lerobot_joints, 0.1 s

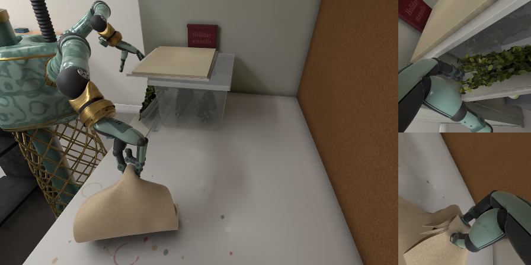R joints 149 44 -88 54 68 -46 -81, 218 -688 155, -10 -35 -93, 80 -58 13, 5, tips 12 23 104, 15 44 106, 5 38 53. L joints 129 2 91 107 92 90 -75, 324 -55 147, 0 0 -100, -100 0 0, 81, tips 13 10 103, 18 -89 104, 3 -89 105. Torso joints 551. Camera 204 -1045 482, 32 76 -57, 92 -39 1
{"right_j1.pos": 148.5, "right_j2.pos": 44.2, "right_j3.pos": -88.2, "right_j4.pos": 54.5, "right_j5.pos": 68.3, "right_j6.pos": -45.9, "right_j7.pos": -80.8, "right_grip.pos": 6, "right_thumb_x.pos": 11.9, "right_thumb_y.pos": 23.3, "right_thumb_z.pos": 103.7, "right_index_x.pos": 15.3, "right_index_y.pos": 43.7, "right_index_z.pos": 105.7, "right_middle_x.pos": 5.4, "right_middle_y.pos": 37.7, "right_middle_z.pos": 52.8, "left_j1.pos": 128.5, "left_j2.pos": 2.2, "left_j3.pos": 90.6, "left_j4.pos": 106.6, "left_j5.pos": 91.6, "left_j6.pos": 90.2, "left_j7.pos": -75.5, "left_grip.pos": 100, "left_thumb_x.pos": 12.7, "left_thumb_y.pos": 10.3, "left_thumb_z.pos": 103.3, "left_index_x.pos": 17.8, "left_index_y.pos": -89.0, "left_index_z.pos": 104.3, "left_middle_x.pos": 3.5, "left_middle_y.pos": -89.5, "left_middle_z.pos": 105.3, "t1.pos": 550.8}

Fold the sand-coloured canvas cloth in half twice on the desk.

{"right_j1.pos": 147.1, "right_j2.pos": 38.7, "right_j3.pos": -92.1, "right_j4.pos": 55.5, "right_j5.pos": 67.7, "right_j6.pos": -51.2, "right_j7.pos": -76.4, "right_grip.pos": 0, "right_thumb_x.pos": 13.6, "right_thumb_y.pos": 32.4, "right_thumb_z.pos": 101.9, "right_index_x.pos": 15.9, "right_index_y.pos": 34.2, "right_index_z.pos": 102.2, "right_middle_x.pos": 5.4, "right_middle_y.pos": 37.8, "right_middle_z.pos": 52.7, "left_j1.pos": 128.5, "left_j2.pos": 2.4, "left_j3.pos": 90.5, "left_j4.pos": 106.9, "left_j5.pos": 91.5, "left_j6.pos": 90.2, "left_j7.pos": -75.4, "left_grip.pos": 100, "left_thumb_x.pos": 12.7, "left_thumb_y.pos": 10.3, "left_thumb_z.pos": 103.3, "left_index_x.pos": 17.8, "left_index_y.pos": -89.0, "left_index_z.pos": 104.3, "left_middle_x.pos": 3.5, "left_middle_y.pos": -89.5, "left_middle_z.pos": 105.3, "t1.pos": 551.3}
